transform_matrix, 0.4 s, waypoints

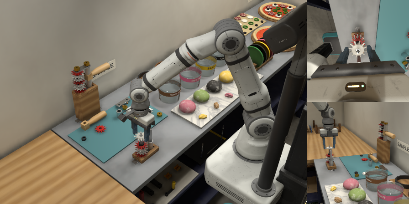R 401 315 133, -1 0 -100, 100 2 -1, 54. Base. Camera -379 1094 1190, 53 -58 -63, -74 -68 0
matrix: -0.019 1.000 -0.005 0.401 1.000 0.019 -0.004 0.315 -0.004 -0.005 -1.000 0.133; gripper: 0.054
base: 0.000 0.000 0.000

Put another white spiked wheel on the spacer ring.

matrix: -0.019 1.000 -0.006 0.401 1.000 0.019 -0.004 0.314 -0.004 -0.006 -1.000 0.101; gripper: 0.069
